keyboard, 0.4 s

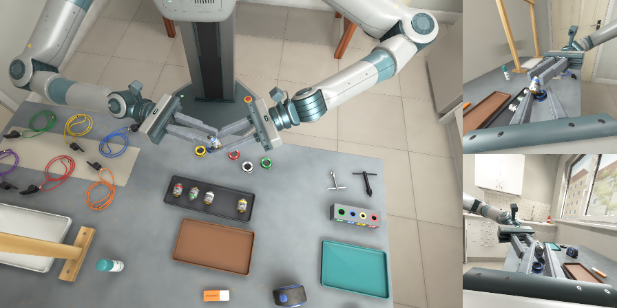R -61 547 316, 91 -1 -41, -41 0 -91, 23. L -51 591 317, -91 32 -25, -27 -1 96, 34. Camera 703, -1 90 44, 100 1 0

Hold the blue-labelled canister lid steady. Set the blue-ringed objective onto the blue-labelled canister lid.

R> f15 s1 i4 e1 j9 x3 L> f37 x4
